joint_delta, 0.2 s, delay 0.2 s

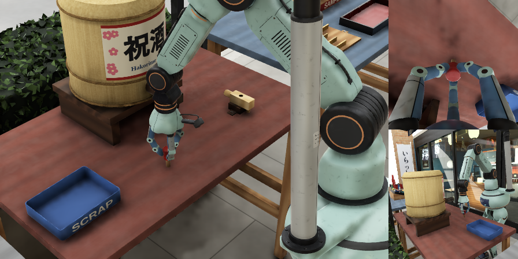R joints -20 37 107 -5 29 -74, 433 168 53, 0 0 -100, -14 99 0, 17, tips 0 -17 145, 15 8 145, -14 8 146. Torso joints 278. Base. Camera -586 887 1048, 63 -50 -59, -63 -78 0

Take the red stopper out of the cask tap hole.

R500506499499494501486t500502499i497498499m503497499 B500500500
